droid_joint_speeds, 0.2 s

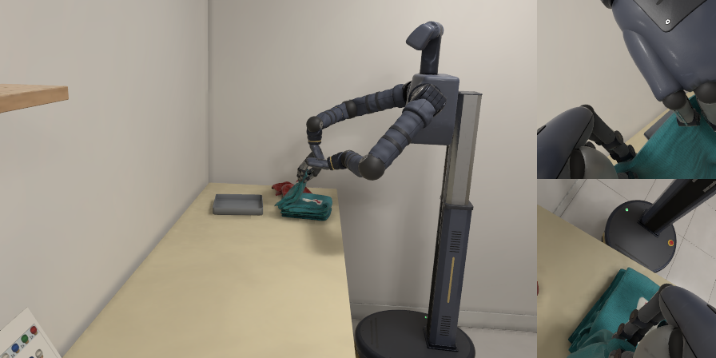R joints 71 24 -89 89 -105 84 70, 529 -85 185, 56 -5 -83, -82 6 -56, 4, tips 16 31 125, 22 50 126, 4 51 124, -12 47 122, -27 49 109. L joints 40 30 -82 109 -28 -73 88, 538 48 185, 56 -4 -83, -83 6 -56, 4, tips 10 -34 124, 21 -51 126, 5 -55 128, -12 -47 122, -27 -49 109. Torso joints 850. Base. Camera 326 2219 726, 16 -96 -24, -98 -17 3

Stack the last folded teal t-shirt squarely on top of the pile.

[-0.06, 0.05, -0.04, 0.13, -0.08, -0.06, 0.05, 1.00, 0.000, 0.000, 0.000, 0.000, 0.000, 0.000, 0.000, 0.000, 0.000, 0.000, 0.000, 0.000, 0.000, 0.000, 0.000, -0.11, 0.00, -0.04, 0.02, -0.16, -0.06, 0.07, 1.00, 0.000, 0.000, 0.000, 0.000, 0.000, 0.000, 0.000, 0.000, 0.000, 0.000, 0.000, 0.000, 0.000, 0.000, 0.000, 0.000, 0.000, 0.000, 0.00]
